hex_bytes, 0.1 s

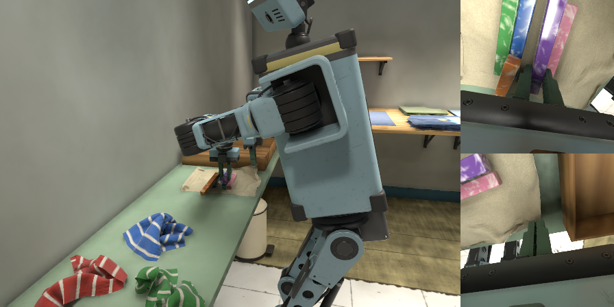R 85 488 1316, 8 100 -3, 28 1 96, 2. L -35 510 1208, 0 100 2, 98 0 -21, 18. Base. Camera 548, -1 32 95, 100 3 0

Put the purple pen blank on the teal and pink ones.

800800800800800800F948007F5813800800800FF5800800800
